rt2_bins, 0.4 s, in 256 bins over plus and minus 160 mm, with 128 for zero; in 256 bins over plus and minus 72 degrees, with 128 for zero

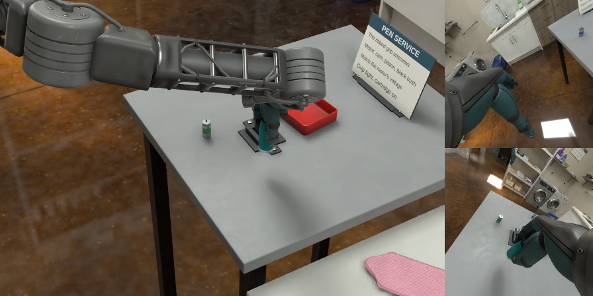R 371 -664 99, 0 2 -100, 54 84 2, 21, tips 14 28 124, 24 64 125, 6 64 125, -10 43 56. L 381 -77 137, 0 0 -100, -100 0 0, 96, tips 15 12 123, 21 -106 124, 4 -106 125, -13 -107 122. Camera -370 -1308 916, 53 54 -66, 71 -70 -1

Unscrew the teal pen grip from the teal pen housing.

0 127 127 88 128 128 127 238 128 128 128 128 128 128 128 128 128 128 128 128 128 128 128 128 128 128 0 128 128 128 128 128 128 128 128 128 128 128 128
